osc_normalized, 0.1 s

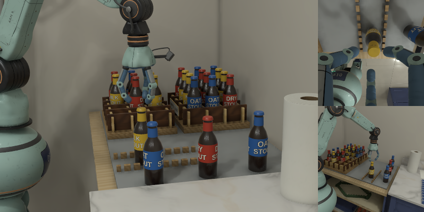R 397 -251 213, 1 1 -100, -51 -86 -1, 50, tips 0 -33 147, 29 17 146, -29 17 146. Base. Camera 226 -1505 511, 17 95 -25, 98 -18 -3

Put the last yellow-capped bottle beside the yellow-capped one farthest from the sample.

[0.000, -0.006, -0.006, -0.001, 0.004, 0.000, 0.29, 0.000, 0.000, 0.000, 0.000, 0.000, 0.000, 0.000, 0.000, 0.000, 0.000, 0.000, 0.000]
